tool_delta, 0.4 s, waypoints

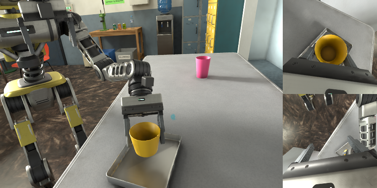R -271 78 556, 0 100 0, 83 0 56, 110. L -15 312 376, 4 69 -72, -100 0 -6, 75. Camera 1122, -4 42 90, 100 8 0

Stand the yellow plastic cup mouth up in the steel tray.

R500500500 L488499513501500500499
